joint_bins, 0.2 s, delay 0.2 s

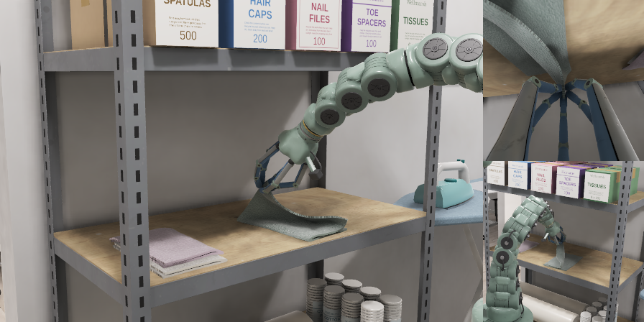R joints -29 5 14 23 -59 12 17, 657 121 1054, 71 6 -70, 59 51 63, 8, tips 0 -11 192, 12 -4 194, 6 8 193, -6 8 193, -6 -2 193. Torso joints 21. Camera -379 970 1329, 79 -59 -16, -60 -80 0

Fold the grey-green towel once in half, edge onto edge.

128 128 128 128 128 128 127 0 128 130 127 125 129 126 125 125 127 131 124 126 131 129 126 128
